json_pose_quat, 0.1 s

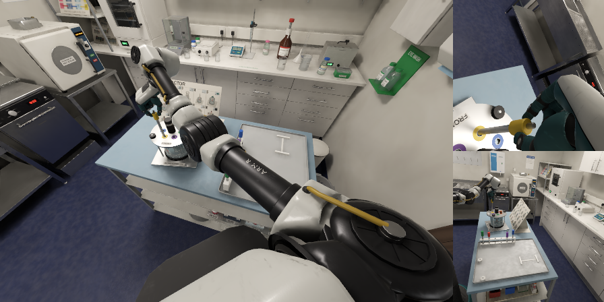R 670 17 301, 19 -3 -98, 15 99 0, 7, tips 16 31 124, 15 61 125, 7 45 63, -10 43 56, -22 42 51. Base. Head -25 50. Camera 64 -34 688, 58 -27 -77, -42 -91 0
{"arm": {"position": [0.670, 0.017, 0.301], "rotation": [0.098, 0.073, 0.992, -0.008], "gripper": 0.007, "thumb": [0.016, 0.031, 0.124], "index": [0.015, 0.061, 0.125], "middle": [0.007, 0.045, 0.063], "ring": [-0.010, 0.043, 0.056], "little": [-0.022, 0.042, 0.051]}, "base": [0.000, 0.000, 0.000], "head": [-0.437, 0.871]}

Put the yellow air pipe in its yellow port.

{"arm": {"position": [0.670, 0.017, 0.297], "gripper": 0.000, "thumb": [0.018, 0.045, 0.120], "index": [0.018, 0.047, 0.121], "middle": [0.007, 0.045, 0.062], "little": [-0.021, 0.041, 0.051]}, "head": [-0.435, 0.872]}
